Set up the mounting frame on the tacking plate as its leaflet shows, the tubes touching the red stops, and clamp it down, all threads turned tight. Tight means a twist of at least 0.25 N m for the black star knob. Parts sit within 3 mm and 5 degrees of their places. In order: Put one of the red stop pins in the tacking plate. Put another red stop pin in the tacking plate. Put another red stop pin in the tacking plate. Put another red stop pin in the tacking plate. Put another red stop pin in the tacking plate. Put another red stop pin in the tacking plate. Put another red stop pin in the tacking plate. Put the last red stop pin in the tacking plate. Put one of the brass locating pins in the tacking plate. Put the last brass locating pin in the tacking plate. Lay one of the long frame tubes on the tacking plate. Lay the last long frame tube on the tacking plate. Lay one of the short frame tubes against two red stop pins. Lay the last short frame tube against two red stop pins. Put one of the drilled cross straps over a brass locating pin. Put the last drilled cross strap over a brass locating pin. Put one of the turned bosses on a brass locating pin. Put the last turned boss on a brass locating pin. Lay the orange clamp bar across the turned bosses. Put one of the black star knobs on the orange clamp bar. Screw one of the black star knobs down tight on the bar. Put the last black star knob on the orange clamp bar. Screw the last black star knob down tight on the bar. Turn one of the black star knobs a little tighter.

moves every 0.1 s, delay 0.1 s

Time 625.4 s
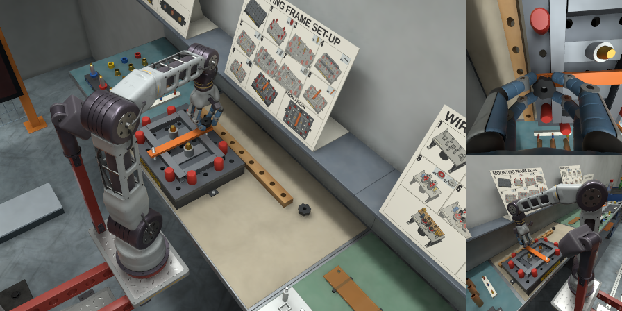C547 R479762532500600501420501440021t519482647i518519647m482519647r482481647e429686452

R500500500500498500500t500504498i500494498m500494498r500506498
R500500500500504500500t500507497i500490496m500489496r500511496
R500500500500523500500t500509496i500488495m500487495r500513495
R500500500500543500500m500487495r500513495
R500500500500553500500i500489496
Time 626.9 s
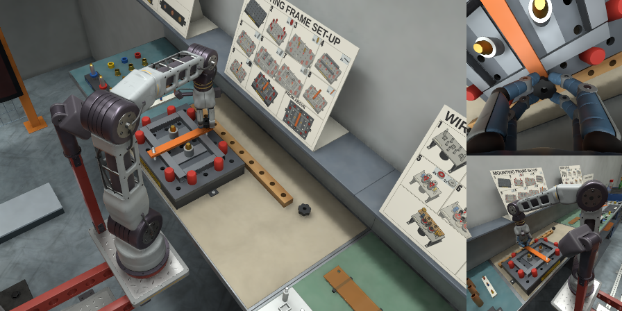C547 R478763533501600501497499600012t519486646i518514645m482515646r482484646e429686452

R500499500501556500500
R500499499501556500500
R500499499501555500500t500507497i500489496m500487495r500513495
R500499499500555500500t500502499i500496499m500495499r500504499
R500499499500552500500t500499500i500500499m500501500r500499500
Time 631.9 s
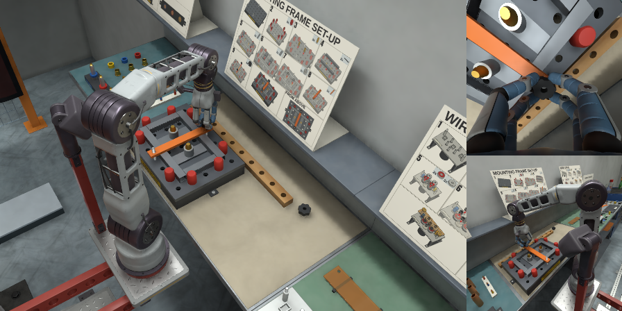C547 R478763533501600500535500594013t519486645i518515645m482515645r482485645e429686453

R500499499501556500500t500508497i500488495m500487495r500513495
R500499500500555500500t500503499i500495498m500495498r500505498
R500499500500553500500t500499500i500499500m500500499r500499500
R500499500500535500500i500501500m500501500
R500499499500514500500t500499500r500499500
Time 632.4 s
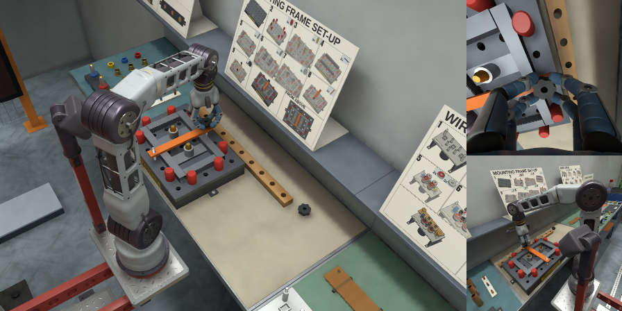C547 R479763533501600500597499524016t519484646i518516646m482517646r482483646e429686453

Rm500501500
Rt500498500i500502500m500502500r500498500
R500500500t500496500i500504500m500504500r500495500
Rt500496500r500496500
Rm500502500r500498500
R500500500500488500500i500502500m500502500r500499500
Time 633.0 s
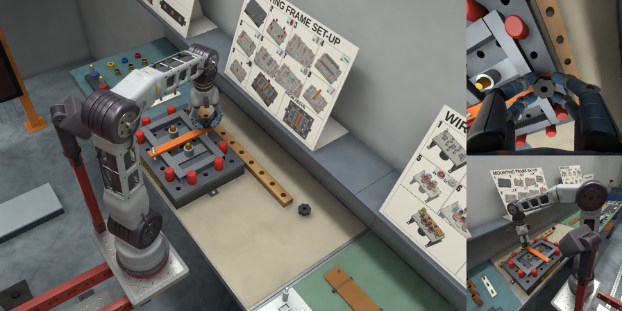C547 R479763532501600500598499519024t519480646i518520646m482520646r482479646e429686452

R500500500500467500500t499498500i500502500r500499500
R500500500500451500500t499498501m500502501r500498501
R500500500500445500500i500502501
R500500500500444500500
R500500500499445500500
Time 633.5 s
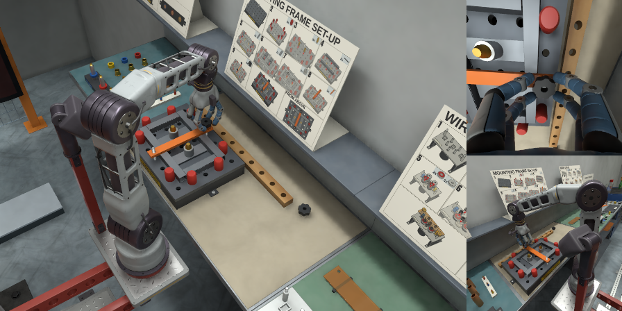C547 R479763533501600501569499572030t518477647i518522646m482523647r482477647e429686452

R500500500499445500500
R500500500500444500500
R500500500500444500500
R500500500500445500500
R500500500500445500500
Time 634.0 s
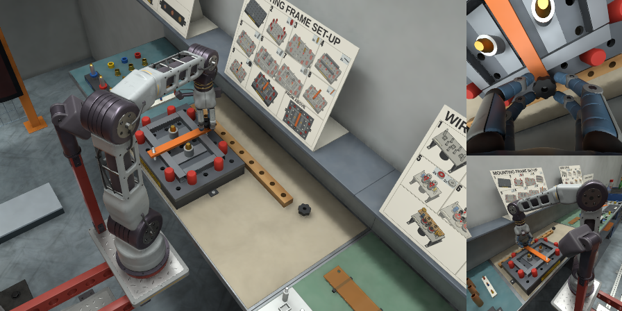C547 R479763532501600501475499597031t518477647i518524647m482523647r482477647e429686452

R500500500500445500500
R500501500499445499500
R500500500499444499500
R500500500500444500500
R500500500500445500500
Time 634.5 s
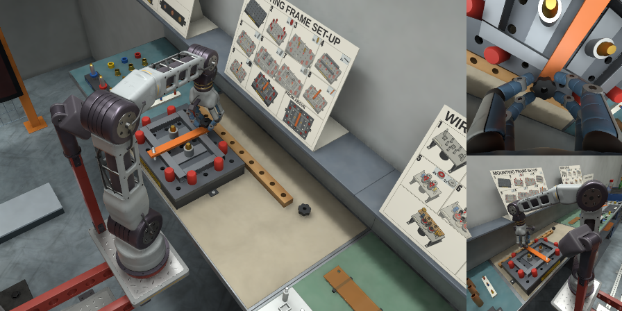C547 R478763532501600501405501530031t518477647i518524647m482523647r482477647e429686452

R500500500500445500500t500504500i500496500m500496500r500504500
R500500500499445500500t500505500i500494500m500494500r500505500
R500500500499457500500t500505500i500494500r500505500
R500500500500478500500t500505500i500494500m500494500r500505500
R500500500t500503499i500496499m500496499r500504499
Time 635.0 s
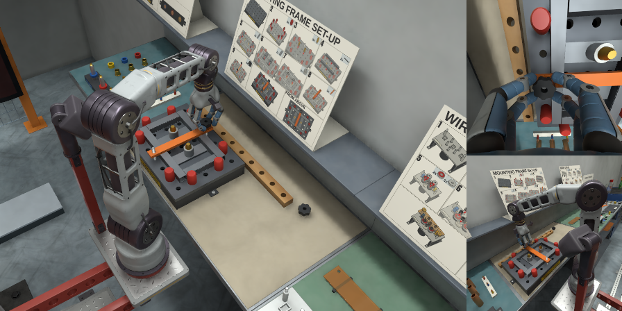C547 R479763532500600500420501440021t518481647i518519647m482519647r482481647e429686452

Rt500506497i500490496m500490496r500510496
R500500500500512500500t500510495i500485493m500484493r500516493
R500500500500534500500t500510496i500484493m500484493r500517493
R500499500500550500500t500507497i500489495m500487495r500513495
R500499500500555500500t500507498i500489496m500487495
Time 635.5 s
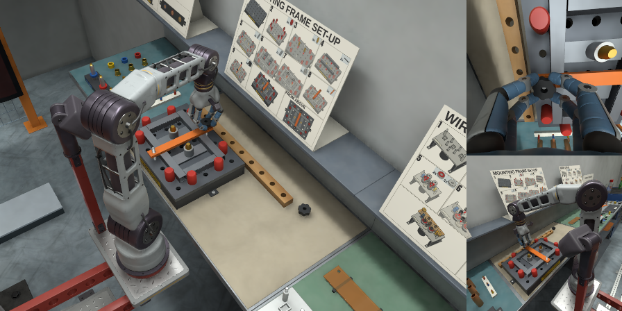C547 R479763532500600501411501454013t518485645i518514646m482515646r482484646e429686452

R500499500500555500500t500509497i500487495m500485494r500515494
R500499500501555500500t500510496i500485494m500483493r500517493
R500499500501556500500t500510496i500484493m500482492r500518493
R500499500500556500500
R500499500500556500500
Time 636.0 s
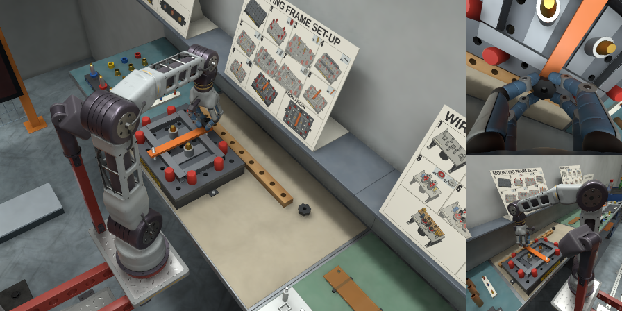C547 R478763532501600501414500550012t519486645i518514646m482515646r482484646e429686452

R500499500500555500500
R500499500501555500500
R500499500501556500500
R500499500500556500500
R500499500500556500500
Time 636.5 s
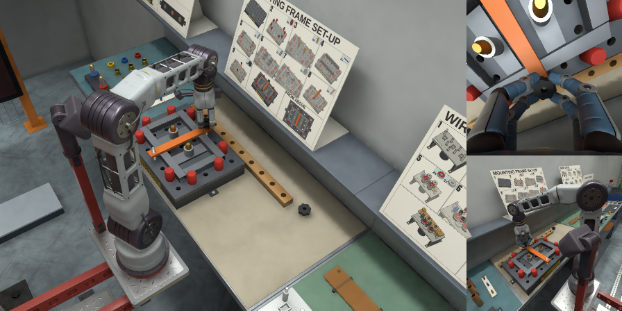C547 R478763533501600501497499600012t519486645i518514646m482515646r482484646e429686452

R500499500501556500500
R500499499501555500500
R500499499500555500500t500505498i500492497m500491497r500509497
R500499499500556500500t500499500i500499500m500499500r500500501
R500499500500544500500i500501500m500501500r500499500
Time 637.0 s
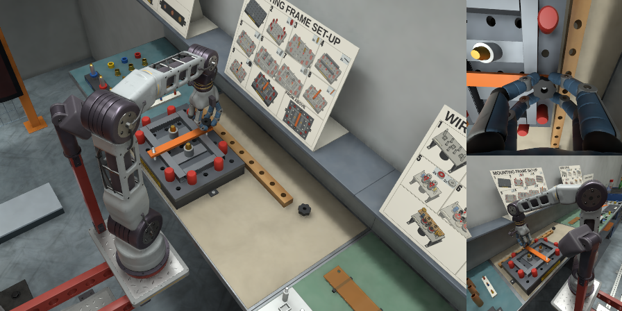C547 R478763533501600500583499555013t519486645i518515646m482515646r482484646e429686453

R500499500500522500500t500499500
Ri500500499m500500499r500499499
Rt500499500i500501500m500500499
Rt500495500i500505500m500504500r500495500
Rt499493500i500507500m500506500r500494500
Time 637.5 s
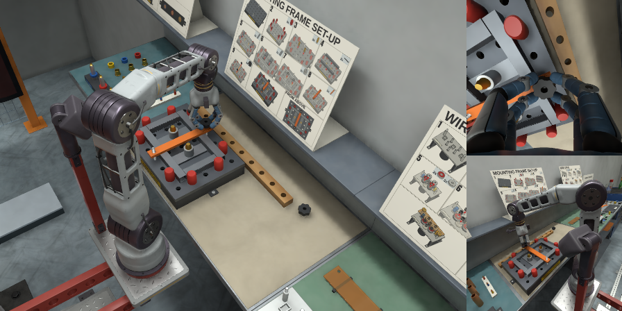C547 R478763533501600500598499518018t519483646i518517646m482518646r482482646e429686453

Rm500506500
R500500500500493500500m500503500
R500500500500473500500t500499501i500501501
R500500499500454500500
R500500499500446500500m500500501r500500501
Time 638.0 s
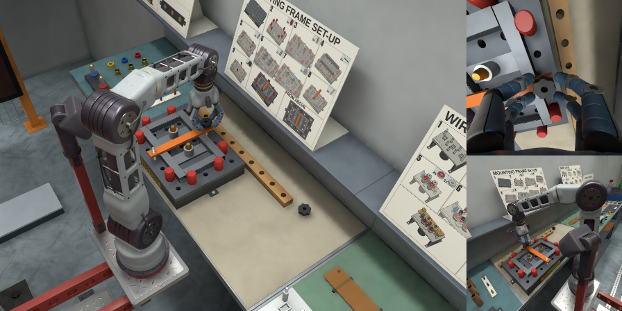C547 R478763533501600500590499543032t518477646i518524646m482523646r482476646e429686453

R500500500500445500500
R500500501500445500500
R500500500500445500500
R500500500499444500500
R500500500499444500500
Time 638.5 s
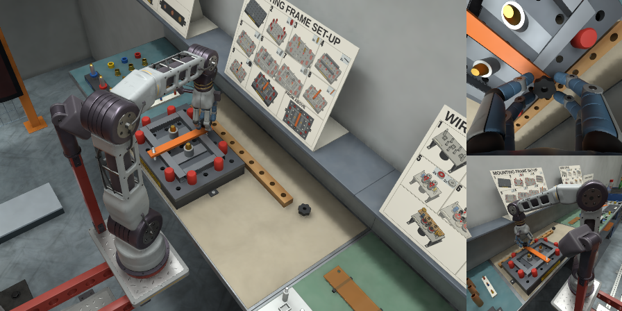C547 R478763532501600501512499599031t518477647i518524647m482524647r482476647e429686452

R500501500500444500500
R500500500500445500500
R500500500500445500500
R500500500500444500500
R500500500500444499500
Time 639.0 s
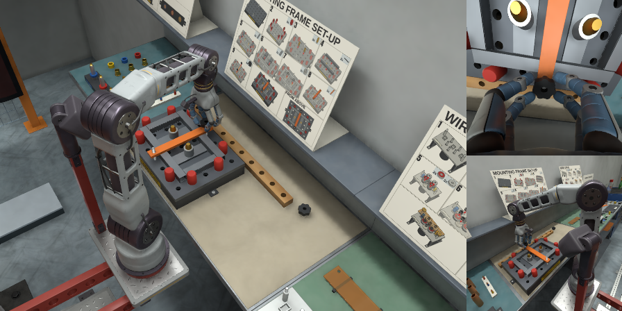C547 R478763532500600501422500562031t518477647i518524647m482524647r482476647e429686452

R500500501499445499500
R500500500499445500500
R500500500499445500500t500503500i500497500m500497500r500503500
R500500500500444500500t500505500i500494500m500494500r500506500
R500500500500451500500t500505500
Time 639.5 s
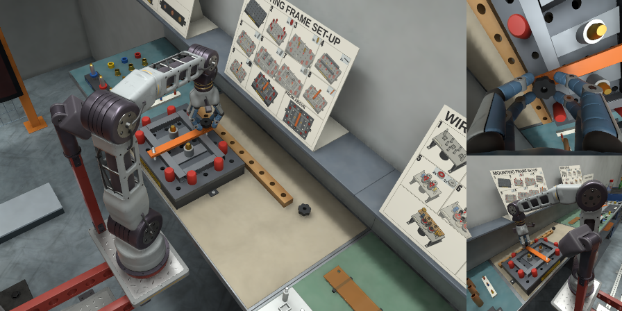C547 R478763533501600501406501466028t518478647i518522647m482522647r482478647e429686452

R500500500500472500500t500505500i500494500m500494500r500506500
R500500500500490500500t500502499i500497499m500497499r500504499
Rt500506497i500491496m500491496r500510496
R500500500500507500500t500511496i500484493m500484493r500516493
R500500500500528500500
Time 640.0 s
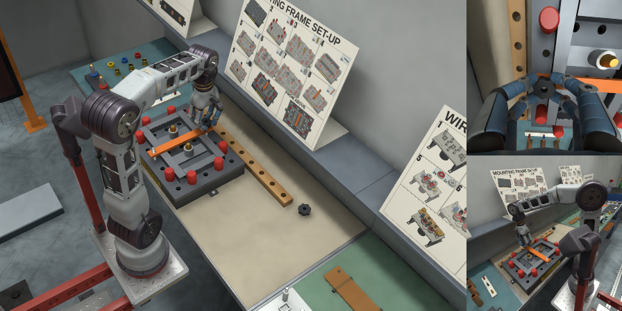C547 R478763533500600501424501436016t519484646i518516646m482516646r482484646e429686452

R500499500500546500500t500507498i500489496m500488496r500512496
R500499500500554500500i500489496r500513495
R500499500501555500500t499508497i500486495m500486495r500515494
R500499500501556500500t499510496i500484494m500484493r500517493
R500499500500556500500t499511495i500483493m500483492r500518492
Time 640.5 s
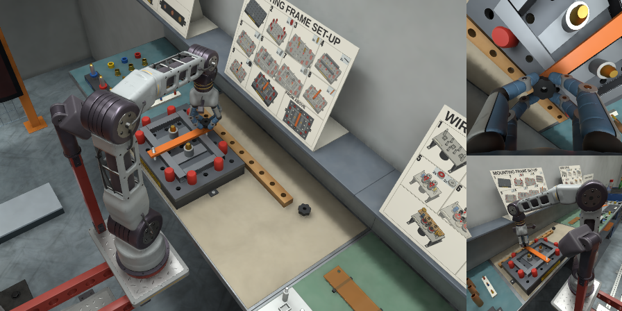C547 R478763533501600501401501516014t519485646i518515646m482515646r482485646e429686452

R500499500500556500500
R500499500501555500500i500484493m500483493
R500499500501555500500
R500499499500556500500
R500499500500556500500
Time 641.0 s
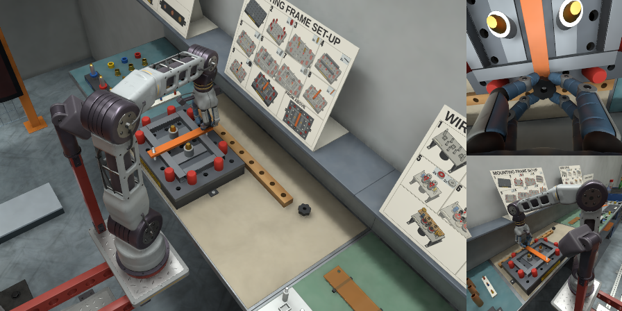C547 R478763533501600501461500592013t519486645i518514646m482515646r482485646e429686452

R500499500501556500500
R500499500501555500500
R500499499500555500500
R500499500500556500500
R500499500501556500500t500507498i500489496m500488496r500511496
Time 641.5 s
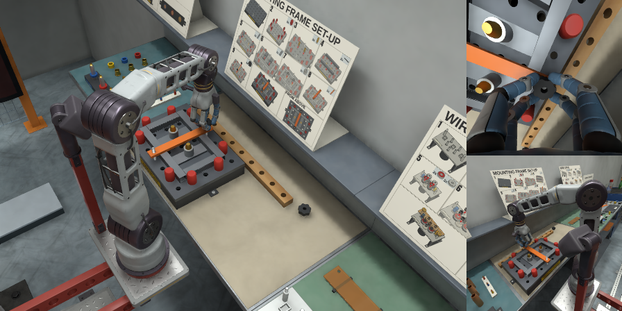C547 R478763533501600500558499582013t519486645i518515646m482515646r482485646e429686452

R500499500501556500500t500502499i500497499m500497499r500503499
R500499499500549500500t500499500i500501500m500501500r500499500
R500499500500528500500
R500499500500509500500t500499500
Ri500501500m500501500r500499500
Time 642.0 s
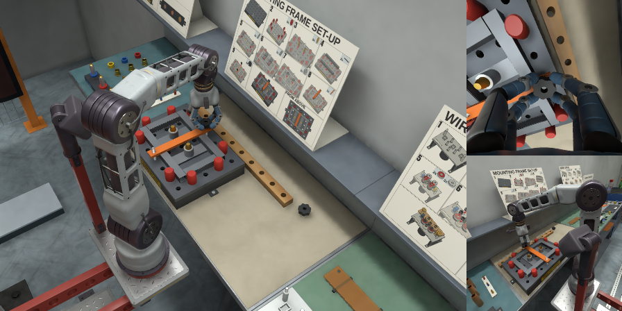C547 R479763533501600500598499519017t519484646i518516646m482517646r482483646e429686453

R500500500500500500500t500497500i500503500m500503500r500497500
Rt499494500i500507500m500507500r500494500
Rt499492500i500507500m500507500r500493500
Rt500496500i500505500m500504500r500495500
R500500500500484500500i500501500r500498500
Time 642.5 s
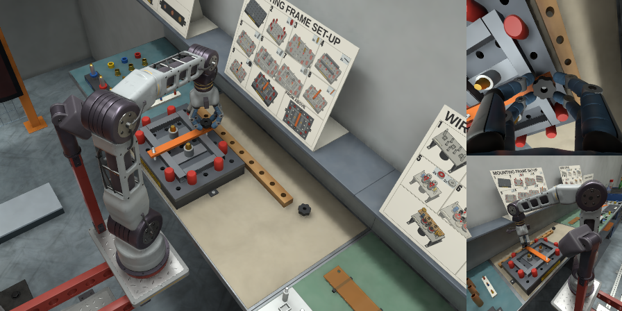C547 R479763533501600500598499519031t518477646i518523646m482523646r482477646e429686453

R500500500500462500500
R500500499500449500500r500501500
R500500500499446500500
R500500500499445500500
R500500500500445500500
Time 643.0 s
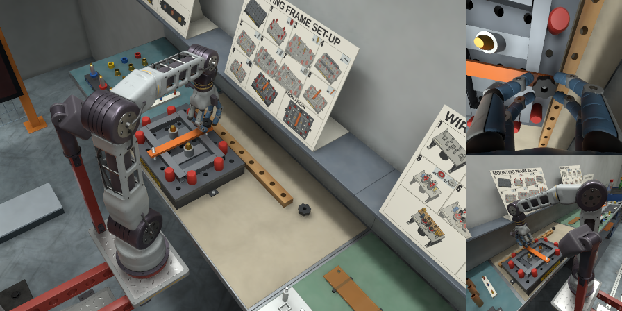C547 R479763533501600500559499581031t519476646i518523646m482524646r482476646e429686452

R500500500500445500500
R500500500500445500500
R500500500499444500500
R500500500500445500500
R500500500500445500500
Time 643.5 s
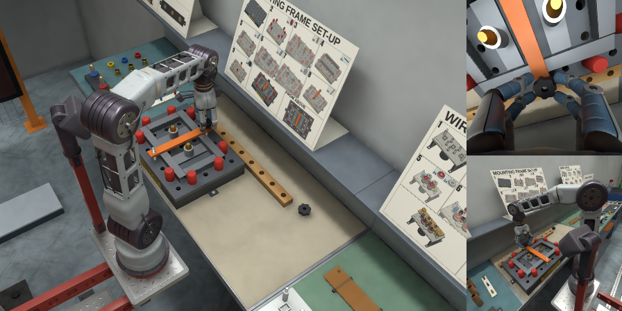C547 R479763532501600501462500593031t519476646i518523646m482524646r482477646e429686452

R500500500500445500500
R500500500499445499500
R500500500499445499500
R500500500500445500500
R500500500500445500500t500499500
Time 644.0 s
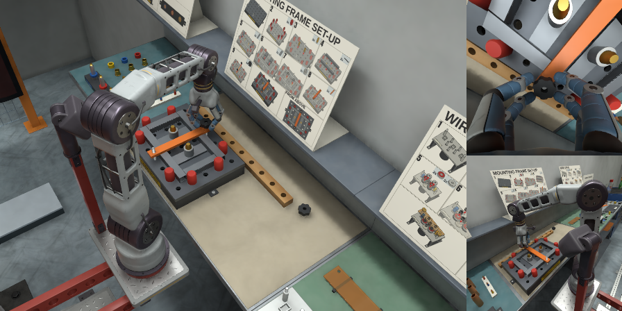C547 R478763532501600501402501518031t519476646i518523646m482524646r482477646e429686452

R500500500500445500500t500503500i500497500m500496500r500503500
R500500500499445500500t500506500i500496500r500504500
R500500500499461500500t500509500m500496500r500504500
R500500500500482500500t500503500i500496500m500496500r500504500
R500500500t500503500i500496500m500496500r500504500
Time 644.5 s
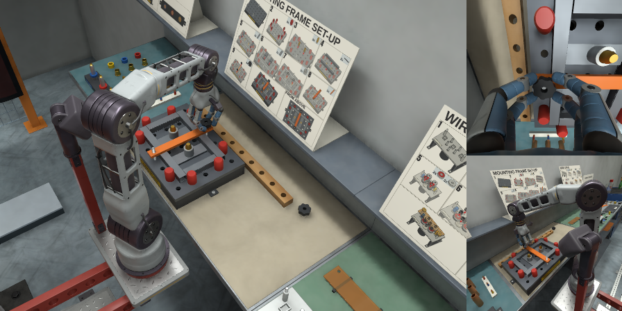C547 R479763532500600501422501438021t519483646i518520646m482520646r482480646e429686452

R500500500500501500500t500498500i500496500m500496500r500504500
R500500500500517500500t499500500i500499500m500498500r500502500
R500500500500538500500t500505498i500494497m500493497r500507497
R500500500500551500500t500509497i500489496m500487495r500512495
R500500500500555500500t500509497i500488496m500486495r500513495
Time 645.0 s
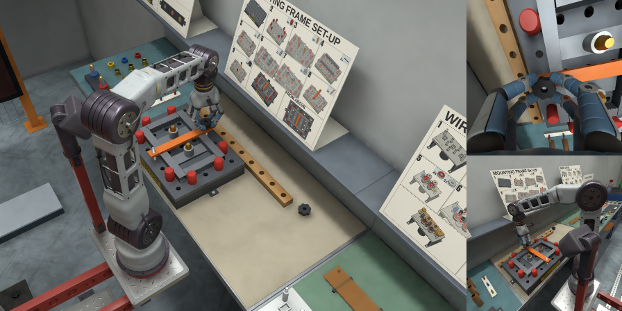C547 R479763532500600501405501468016t519484646i518516645m482517646r482483646e429686452

R500500500501555500500t500509497i500487495m500485494r500515494
R500500500501555500500t500509496i500485493m500484493r500516493
R500499500500556500500t500510496i500484493m500483493r500517493
R500499500500556500500
R500499500500555500500r500517493
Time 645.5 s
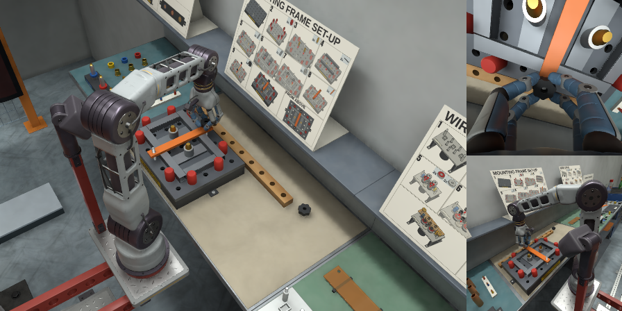C547 R478763533501600500423500563012t519486645i518514645m482515645r482485645e429686452

R500499500501555500500
R500499500501555500500
R500499500501555500500
R500499500500556500500
R500499499500556500500
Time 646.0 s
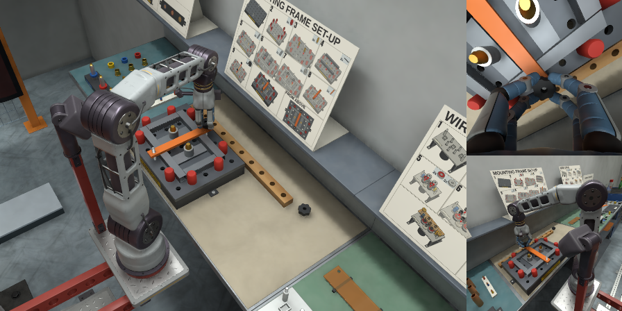C547 R478763533501600501512499599012t519486645i518514645m482515646r482485645e429686452

R500499499500555500500
R500499499501555500500t499508497i500486494m500485494r500515494
R500499500501555500500t500503499i500493498m500493498r500507498
R500499500500555500500t500499500i500499500m500499500r500499500
R500499499500540500500i500501500m500501500
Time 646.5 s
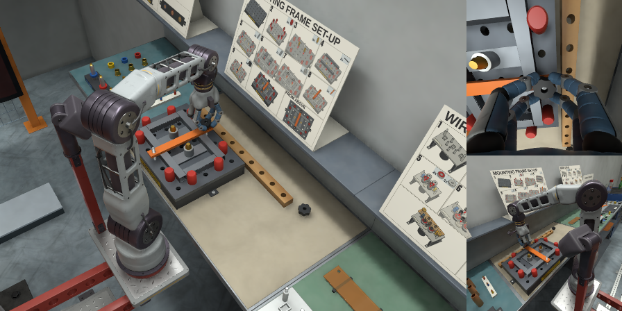C547 R478763533501600500590499543013t519486645i518515645m482516646r482484646e429686452

hold
R500500499500504500500t500500499i500501499m500501499r500500499
Rt500498500i500501500m500501500r500498500
Rt500494500i500505500m500505500r500495500
Rt499492501i500507500m500506500r500493500
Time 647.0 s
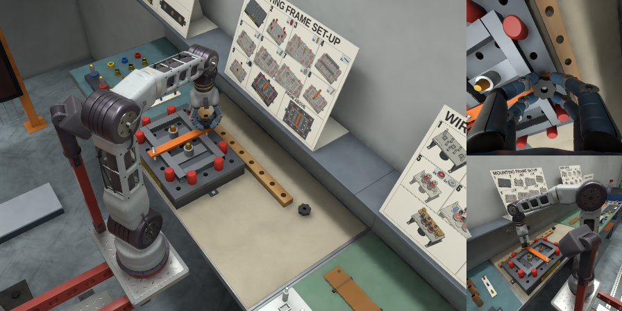C547 R478763533501600500598499518017t520484645i518517645m482518646r482482646e429686453

Rt499493501i500508500r500495500
R500500500500491500500t499497501i500504501r500498501
R500500500500471500500i500501501m500501501
R500500500500454500500
R500500500500447500500
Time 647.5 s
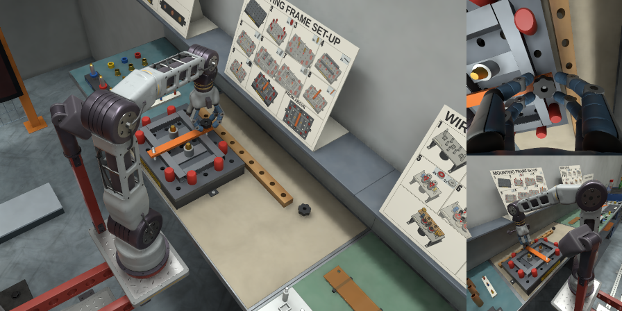C547 R479763532501600500590499544032t518476646i518524646m482524646r482476647e429686452

R500500501500446500500
R500500501500446500500
R500500500499446500500
R500500500499445500500
R500500500500445500500
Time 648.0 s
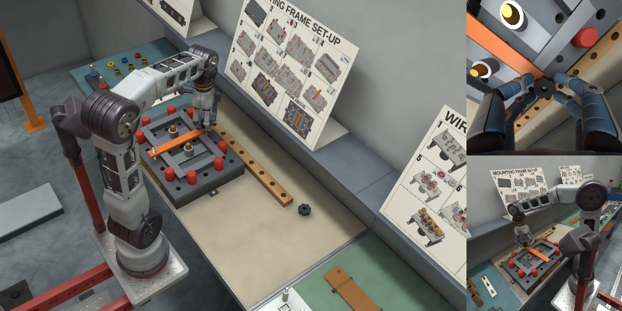C547 R479763532501600500513500599031t518476646i518524646m482524647r482477647e429686452

R500500500500446500500
R500500500500446500500
R500500500500446500500
R500500500500446500500
R500500500499446499500
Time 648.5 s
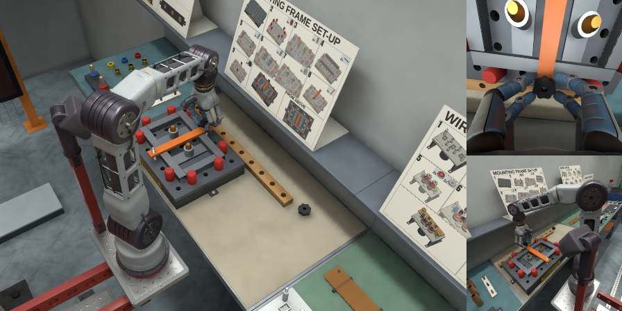C547 R479763532500600501424500565031t518476646i518524646m482524647r482477647e429686452

R500500500499446499500
R500500500500446500500
R500500500500446500500t500502500i500498500m500497500r500503500
R500500500500445500500t500504500i500495500m500494500r500505500
R500500500499454500500t500504500r500505500
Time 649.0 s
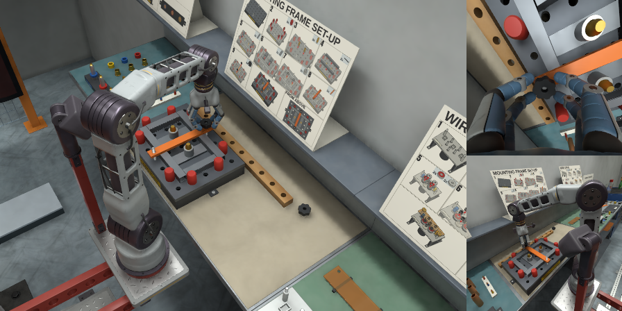C547 R479763533501600501404501472029t518478646i518523646m482522647r482478647e429686452

R500500500500474500500t500504500i500495500m500494500r500505500
Rt500504500i500495500m500495500r500505500
Rt500504500m500499500
R500500500500509500500t500502499i500497499m500495498r500505498
R500500500500529500500t500505498i500492497m500489496r500510496
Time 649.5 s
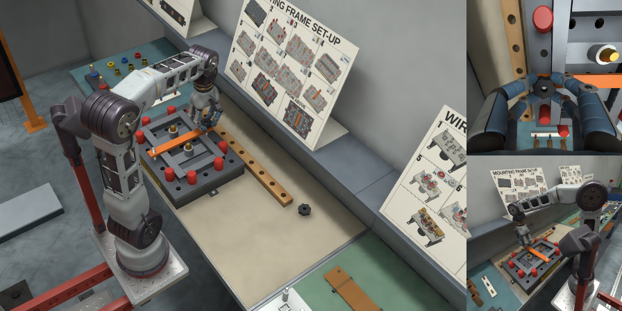C547 R478763533500600501418501443019t518483647i518517647m482517647r482483647e429686452

R500501500500546500500t500508496i500487494m500484493r500514494
R500500500500553500500i500488495m500486494
R500500500500554500500t500509497i500487495m500485494r500515494
R500499500500554500500t500509496i500485494m500484493r500517493
R500499499500554500500t500510496i500484493m500482492r500518492
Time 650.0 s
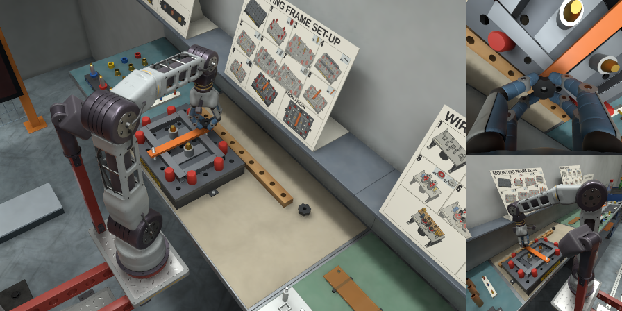C547 R478764533501600501403501524014t519485645i518515645m482515646r482485646e429686452

R500499499501554500500
R500499499501555500500i500484493r500518492
R500499499500555500500
R500499500500554501500
R500499500501554500500
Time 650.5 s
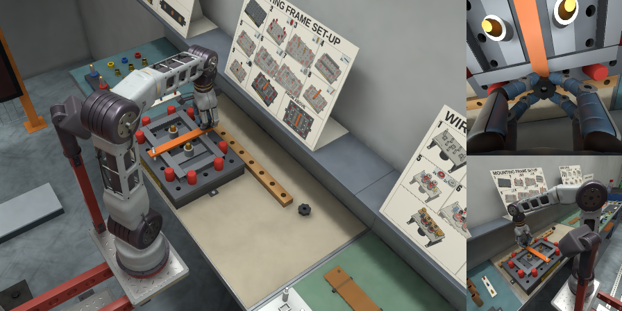C547 R478764533501600500467500594013t519486645i518515645m482514646r482485646e429686452

R500499499501554500500
R500499499500554500500
R500499499500555500500
R500499500500555500500
R500499500501554500500t499505498i500490496m500489496r500511496
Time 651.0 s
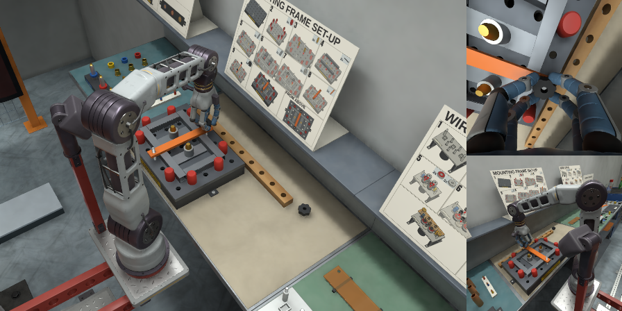C547 R479764533501600500561499579013t519486645i518515645m482514646r482485646e429686453

R500499500501554500500t500501500i500498500m500498500r500502500
R500499499501546500500t500499500i500501500m500501500r500499500
R500499500500526500500
Rt500499499i500500499m500500499r500500499
Ri500500499m500500499r500499499
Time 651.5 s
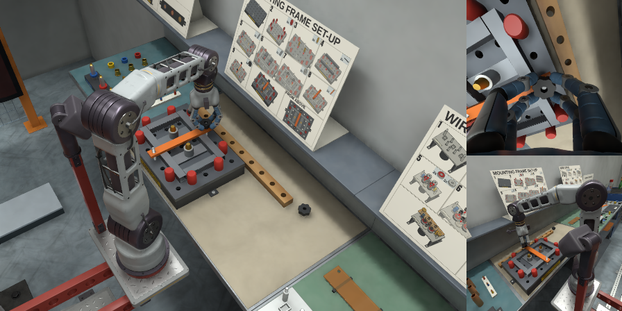C547 R479764533501600500598499519017t519484645i518517646m482516646r482483646e429686453

Rt500496500i500504500m500504500r500496500
Rt499494501i500506500m500507500r500493500
R500499500t499493502i500507501m500508501r500493501
R500491499t499497501i500504501m500504500r500496500
R500480499i500501501
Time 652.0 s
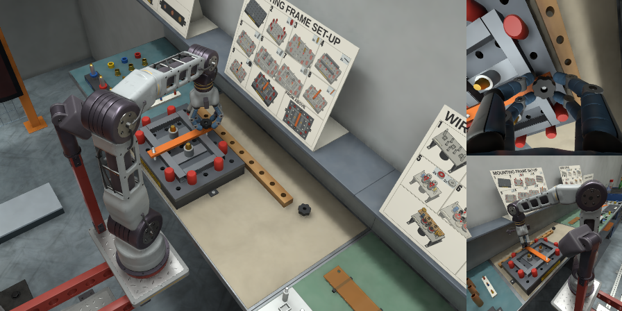C547 R479763533501600500598499519030t518477646i518523646m482523646r482476646e429686453

R503472496r500501500
R507470492500499500500t500499500r500500501
R510477486500494499500i500501500
R513487482501487497500m500501500r500499500
R517497478501482496500
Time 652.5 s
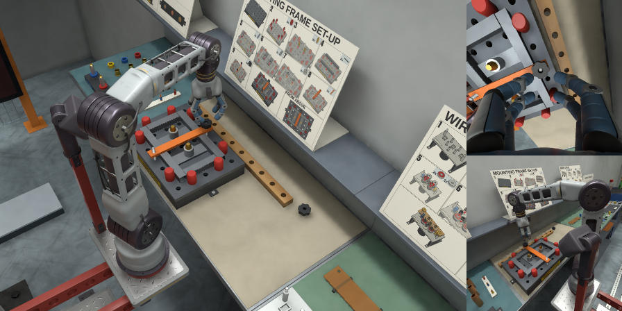C547 R482750528502600501597498525032t518476646i518524647m482524646r482476647e427686450

R519503474501481496500
R521507472500482496500
R522508471500482495500t500499500i500501500m500501500r500499500
R522509471500482495500
R522508471500482495500t500499500i500501500
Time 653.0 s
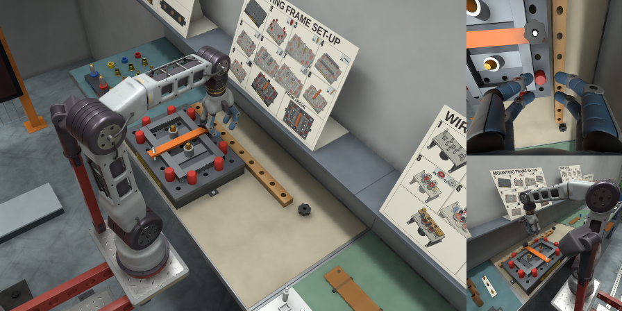C547 R493752514509599505582490556034t518475646i518525647m482525646r482475647e422686444

R522508471499481495500
R523508472499481494500t500499500i500501500m500501500r500499500
R523509473499482494500
R524510473498482495500i500501500r500499500
R525509474498482494500m500501500
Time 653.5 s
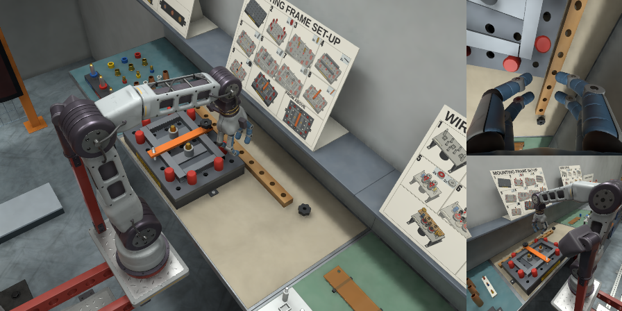C547 R506757500516598508558484580036t518474646i518526647m482526646r482474647e417687443

R526510474498482494500t500499500i500501500r500499500
R527510474498482494500
R528510475497482494500t500499500i500501500m500501500r500499500
R529510475497482494500
R530511476497482494500t500499500i500501500m500501500r500499500
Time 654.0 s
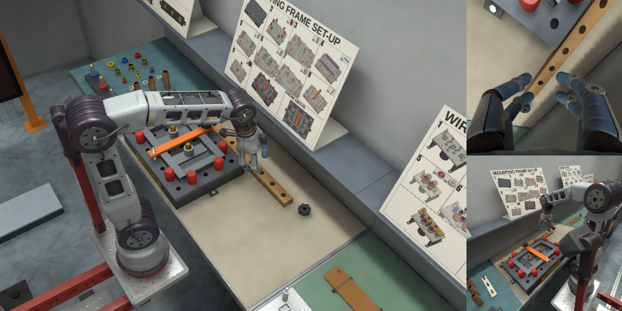C547 R521762486523597511527483595038t518473646i518527647m482527646r482473647e418686446

R531511476497483493500
R531511477496483493500t500499500i500501500m500501500r500499500
R531511477496482493500
R532511478496482493500t500499500i500501500m500501500r500499500
R532511478496483493500
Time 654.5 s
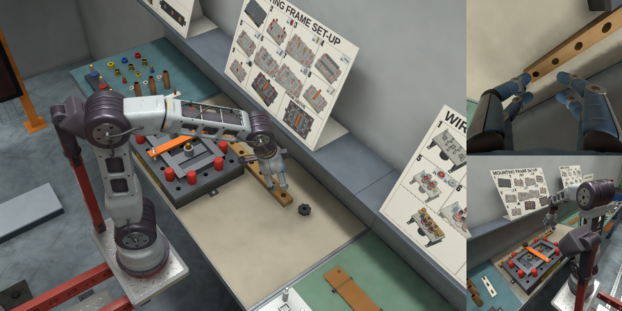C547 R538768474530594515493487599040t518472646i518528647m482528646r482472647e427686450

R532512478495483493500i500501500m500501500r500499500
R532511478495483493500
R531511479495484493500
R525510483496487494500
R517509488497491496500
